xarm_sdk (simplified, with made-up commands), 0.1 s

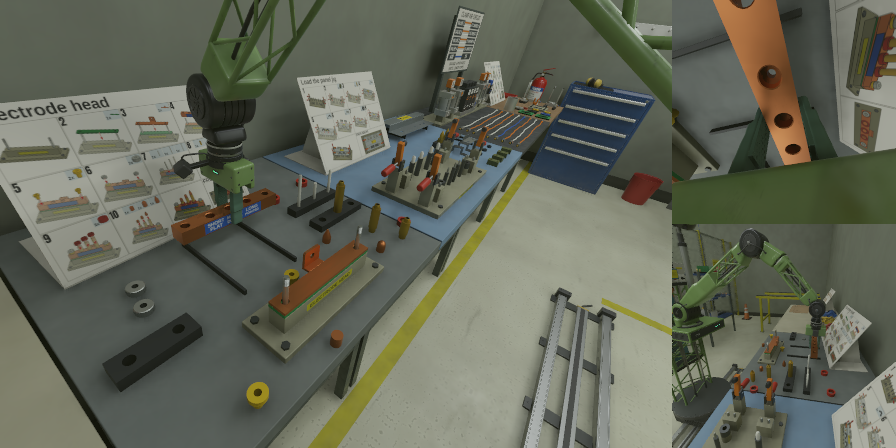R 982 19 52, 0 0 -100, 99 12 0, 36. Base. Camera 444 304 446, 54 -64 -55, -71 -70 12
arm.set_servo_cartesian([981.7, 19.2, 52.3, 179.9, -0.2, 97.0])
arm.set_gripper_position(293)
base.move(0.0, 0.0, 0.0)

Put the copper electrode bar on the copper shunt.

arm.set_servo_cartesian([942.2, 13.5, 74.2, 179.9, -0.3, 97.0])
arm.set_gripper_position(3)
base.move(0.1, -0.1, 0.0)
